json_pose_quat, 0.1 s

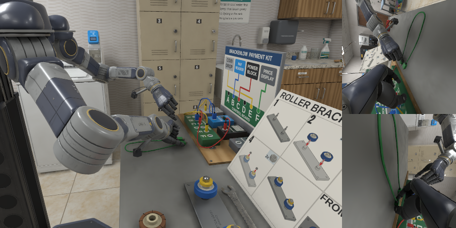R 505 -75 12, 76 9 -65, -7 100 6, 4, tips 10 32 124, 16 59 125, 6 44 67, -10 41 58, -21 40 53. L 522 71 70, 62 -9 -78, 14 99 0, 19, tips 15 -23 125, 15 -70 125, 7 -44 74, -10 -41 66, -22 -39 60. Base. Camera 265 -822 426, 25 90 -35, 96 -27 0
{"right": {"position": [0.505, -0.075, 0.012], "rotation": [0.417, -0.019, 0.908, 0.040], "gripper": 0.004, "thumb": [0.010, 0.032, 0.124], "index": [0.016, 0.059, 0.125], "middle": [0.006, 0.044, 0.067], "ring": [-0.010, 0.041, 0.058], "little": [-0.021, 0.040, 0.053]}, "left": {"position": [0.522, 0.071, 0.070], "rotation": [0.328, 0.067, 0.942, -0.024], "gripper": 0.019, "thumb": [0.015, -0.023, 0.125], "index": [0.015, -0.070, 0.125], "middle": [0.007, -0.044, 0.074], "ring": [-0.010, -0.041, 0.066], "little": [-0.022, -0.039, 0.060]}, "base": [0.000, 0.000, 0.000]}

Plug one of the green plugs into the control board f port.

{"right": {"position": [0.509, -0.080, 0.015], "rotation": [0.415, -0.019, 0.909, 0.036], "gripper": 0.000, "thumb": [0.014, 0.057, 0.115], "index": [0.020, 0.038, 0.116], "middle": [0.006, 0.044, 0.064], "ring": [-0.010, 0.042, 0.057], "little": [-0.021, 0.041, 0.052]}, "left": {"position": [0.523, 0.070, 0.070], "little": [-0.021, -0.039, 0.059]}}
